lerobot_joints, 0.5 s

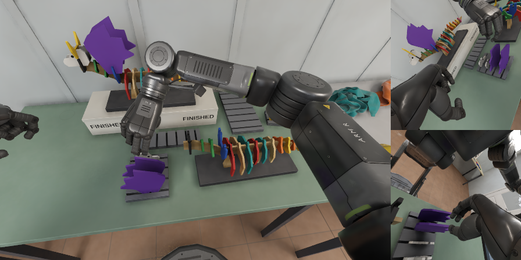R joints 86 10 -81 76 127 -86 -100, 380 85 1010, -1 29 -96, -94 31 11, 13, tips 15 33 125, 23 61 125, 6 60 126, -10 40 66, -21 39 59. L joints 42 93 -23 125 102 -66 0, 356 329 1086, 0 0 -100, -82 57 0, 22, tips 17 -21 106, 17 -72 108, 6 -44 74, -10 -40 66, -21 -39 59. Torso joints 312. Base. Head -8 47. Camera 83 -8 1400, 65 -9 -75, -14 -99 1
{"right_j1.pos": 85.7, "right_j2.pos": 9.7, "right_j3.pos": -81.4, "right_j4.pos": 76.1, "right_j5.pos": 127.2, "right_j6.pos": -85.9, "right_j7.pos": -100.0, "right_grip.pos": 13, "right_thumb_x.pos": 14.8, "right_thumb_y.pos": 32.9, "right_thumb_z.pos": 124.7, "right_index_x.pos": 23.5, "right_index_y.pos": 60.5, "right_index_z.pos": 125.4, "right_middle_x.pos": 6.0, "right_middle_y.pos": 60.2, "right_middle_z.pos": 125.7, "right_ring_x.pos": -9.9, "right_ring_y.pos": 40.0, "right_ring_z.pos": 65.6, "right_little_x.pos": -20.9, "right_little_y.pos": 39.2, "right_little_z.pos": 59.4, "left_j1.pos": 42.3, "left_j2.pos": 93.3, "left_j3.pos": -23.4, "left_j4.pos": 125.3, "left_j5.pos": 102.1, "left_j6.pos": -65.6, "left_j7.pos": 0.3, "left_grip.pos": 23, "left_thumb_x.pos": 16.6, "left_thumb_y.pos": -21.1, "left_thumb_z.pos": 106.3, "left_index_x.pos": 16.6, "left_index_y.pos": -72.1, "left_index_z.pos": 107.6, "left_middle_x.pos": 6.2, "left_middle_y.pos": -43.5, "left_middle_z.pos": 74.1, "left_ring_x.pos": -9.6, "left_ring_y.pos": -40.1, "left_ring_z.pos": 65.7, "left_little_x.pos": -21.2, "left_little_y.pos": -39.1, "left_little_z.pos": 59.5, "t1.pos": 311.5, "forward.pos": 0.0, "left.pos": 0.0, "turn_left.pos": 0.0, "pan.pos": -7.9, "tilt.pos": 47.3}

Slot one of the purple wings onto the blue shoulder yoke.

{"right_j1.pos": 83.1, "right_j2.pos": 2.5, "right_j3.pos": -81.7, "right_j4.pos": 67.5, "right_j5.pos": 123.9, "right_j6.pos": -94.8, "right_j7.pos": -118.0, "right_grip.pos": 13, "right_thumb_x.pos": 14.7, "right_thumb_y.pos": 33.2, "right_thumb_z.pos": 124.6, "right_index_x.pos": 22.7, "right_index_y.pos": 60.5, "right_index_z.pos": 125.5, "right_middle_x.pos": 6.0, "right_middle_y.pos": 60.2, "right_middle_z.pos": 125.7, "right_ring_x.pos": -9.9, "right_ring_y.pos": 40.0, "right_ring_z.pos": 65.4, "right_little_x.pos": -21.4, "right_little_y.pos": 39.2, "right_little_z.pos": 58.9, "left_j1.pos": 42.3, "left_j2.pos": 93.2, "left_j3.pos": -23.3, "left_j4.pos": 125.4, "left_j5.pos": 102.0, "left_j6.pos": -65.7, "left_j7.pos": 0.4, "left_grip.pos": 23, "left_thumb_x.pos": 16.5, "left_thumb_y.pos": -21.2, "left_thumb_z.pos": 106.2, "left_index_x.pos": 16.7, "left_index_y.pos": -72.2, "left_index_z.pos": 107.6, "left_middle_x.pos": 6.2, "left_middle_y.pos": -43.6, "left_middle_z.pos": 73.6, "left_ring_x.pos": -9.5, "left_ring_y.pos": -39.7, "left_ring_z.pos": 65.1, "left_little_x.pos": -21.4, "left_little_y.pos": -39.5, "left_little_z.pos": 58.7, "t1.pos": 311.5, "forward.pos": 0.1, "left.pos": -0.2, "turn_left.pos": 0.0, "pan.pos": -8.0, "tilt.pos": 47.4}
